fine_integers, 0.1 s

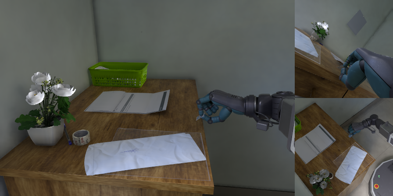R 205 -592 770, 68 -21 -71, 68 -21 71, 0, tips 17 40 105, 20 53 104, 6 36 87, -9 31 78, -18 32 70. Camera 269 68 1082, 14 -92 -36, -99 -14 -2
20531,-59164,76962,19625,14527,6001,0,1709,3992,10516,1950,5335,10350,645,3613,8708,-870,3139,7772,-1819,3180,7014

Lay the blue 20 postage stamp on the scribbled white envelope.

21258,-58717,78218,19625,14522,6010,0,1809,4292,10116,2050,4835,9950,645,3513,8308,-870,3039,7471,-1719,3180,6814
